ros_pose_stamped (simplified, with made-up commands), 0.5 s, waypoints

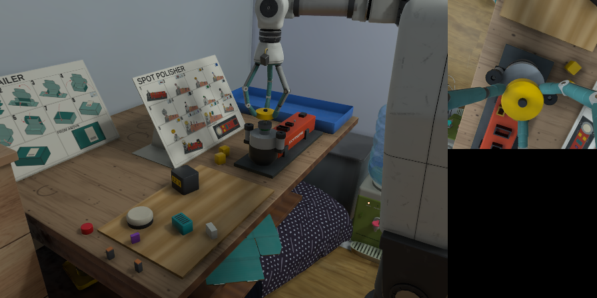R 497 -432 925, 0 0 -100, 99 -14 0, 53, tips 0 -32 199, 28 16 199, -28 17 199. Base. Camera -3 468 1297, 53 -73 -44, -81 -59 0
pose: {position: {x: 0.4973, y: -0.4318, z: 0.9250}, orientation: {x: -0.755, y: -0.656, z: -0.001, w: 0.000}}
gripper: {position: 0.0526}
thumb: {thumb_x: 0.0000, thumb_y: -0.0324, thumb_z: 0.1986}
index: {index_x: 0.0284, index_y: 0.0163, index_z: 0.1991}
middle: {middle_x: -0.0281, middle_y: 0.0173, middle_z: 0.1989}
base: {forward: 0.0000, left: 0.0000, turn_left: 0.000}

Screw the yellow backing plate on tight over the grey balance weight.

pose: {position: {x: 0.4965, y: -0.4303, z: 0.9157}, orientation: {x: -0.755, y: -0.656, z: -0.001, w: 0.000}}
gripper: {position: 0.0379}
thumb: {thumb_x: 0.0000, thumb_y: -0.0179, thumb_z: 0.1954}
index: {index_x: 0.0098, index_y: 0.0039, index_z: 0.1932}
middle: {middle_x: -0.0088, middle_y: 0.0069, middle_z: 0.1939}
base: {forward: 0.0000, left: -0.0002, turn_left: 0.000}
